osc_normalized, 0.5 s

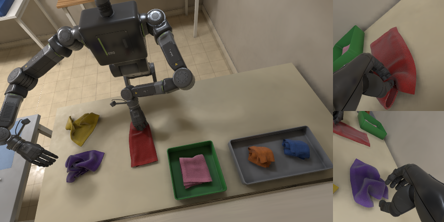R 521 -419 127, 14 21 -97, 53 81 26, 39, tips 15 20 124, 21 74 125, 4 74 125, -12 75 121, -28 77 109. L 389 17 25, 5 1 -100, -99 -15 -5, 1, tips 15 -44 122, 16 -60 126, 4 -58 126, -13 -51 122, -27 -53 109. Base. Camera 824 210 910, -50 -2 -87, 14 99 -10

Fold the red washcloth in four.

[0.000, 0.000, 0.000, 0.000, 0.000, 0.000, 0.19, 0.000, 0.000, 0.000, 0.000, 0.000, 0.000, 0.000, 0.000, 0.000, 0.000, 0.000, 0.000, 0.000, 0.000, 0.000, -0.010, -0.002, -0.003, 0.002, 0.000, -0.010, 0.92, -0.019, 0.207, 0.076, 0.007, -0.157, 0.042, -0.004, -0.105, 0.020, 0.000, -0.083, 0.004, -0.011, -0.098, 0.010, 0.000, 0.000, 0.000]
